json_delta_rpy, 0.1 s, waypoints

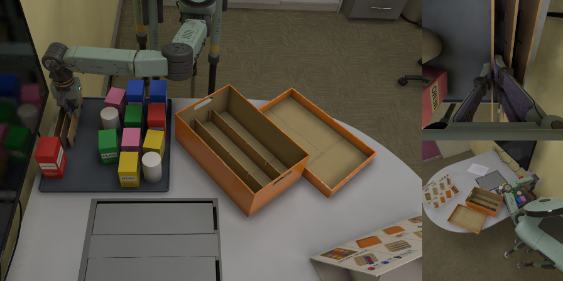R 390 -513 63, 0 0 -100, -34 -94 0, 2. Base. Camera 1389 -469 1098, -55 28 -79, 37 93 6

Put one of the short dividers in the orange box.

{"arm": {"position": {"x": 0.0, "y": 0.0, "z": 50.0}, "rotation": {"roll": -0.2, "pitch": 0.0, "yaw": -0.2}, "grip": 0.00}, "base": {"forward": -0.2, "left": -0.5, "turn_left": 0.0}}
